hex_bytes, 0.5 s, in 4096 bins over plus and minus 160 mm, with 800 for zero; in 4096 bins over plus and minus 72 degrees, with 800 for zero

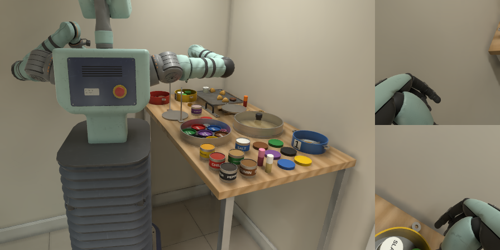R 0 393 1648, -13 99 -2, -20 0 98, 27, tips 12 12 104, 12 67 105, 5 37 62. L -505 286 1429, 1 100 0, -4 0 -100, 28, tips 13 -12 104, 13 -67 106, 6 -37 62. Base. Camera 503, 1 38 92, 100 -3 0

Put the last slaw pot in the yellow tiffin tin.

4CD9BB7D27C27E3A34A9B800800800800800800800800800800800800800800800A71800800800800800800800800800800800800
